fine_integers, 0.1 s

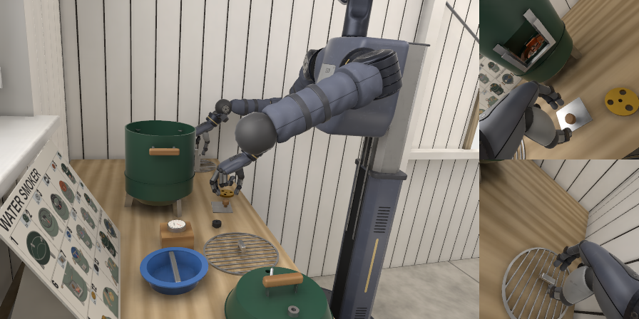R 492 -405 812, 0 1 -100, 98 20 0, 34, tips 15 22 124, 23 72 125, 6 72 125, -10 40 66, -21 39 60. L 385 6 811, 0 0 -100, -100 -7 0, 44, tips 15 -18 124, 23 -76 125, 6 -77 125, -10 -40 66, -21 -39 59. Base. Camera 474 1062 1251, -11 -95 -30, -99 9 8
49205,-40501,81204,-19868,-24293,-78,3420,1478,2242,12444,2335,7161,12536,583,7163,12508,-978,4032,6587,-2150,3919,5981,38534,616,81087,-22989,21371,14,4382,1481,-1756,12444,2341,-7592,12512,613,-7682,12527,-968,-4029,6601,-2137,-3916,5949,0,0,0

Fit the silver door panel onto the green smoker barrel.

49217,-40469,81221,-19862,-24299,-83,3457,1462,2183,12444,2332,7171,12539,581,7183,12515,-986,3973,6573,-2053,3919,5942,38544,602,80175,-22990,21371,13,3676,1481,-2356,12444,2341,-7192,12512,613,-7282,12527,-972,-4018,6664,-2106,-3945,5981,4,0,-2
